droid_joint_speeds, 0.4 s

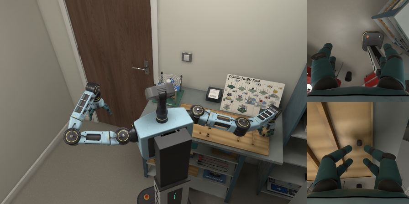R joints 103 133 -99 56 -96 86 -118, -37 -754 61, 1 1 -100, -74 -68 -2, 26, tips 18 -21 131, 19 21 131, -19 21 131, -19 -21 131. L joints 126 80 -91 121 -66 115 -44, 338 320 314, 0 0 -100, 0 -100 0, 112, tips 19 66 131, 19 -66 131, -19 -66 131, -19 66 131. Torso joints 733. Base. Camera -838 340 1457, 69 -23 -69, -35 -94 -4

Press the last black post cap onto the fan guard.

[0.00, -0.01, 0.00, -0.02, 0.01, 0.00, -0.01, 0.77, 0.000, 0.000, 0.000, 0.000, 0.000, 0.000, 0.000, 0.000, 0.000, 0.000, 0.000, 0.000, 0.00, 0.00, 0.00, 0.00, 0.00, 0.00, 0.00, 0.00, 0.000, 0.000, 0.000, 0.000, 0.000, 0.000, 0.000, 0.000, 0.000, 0.000, 0.000, 0.000, 0.000, 0.000, 0.000, 0.000]
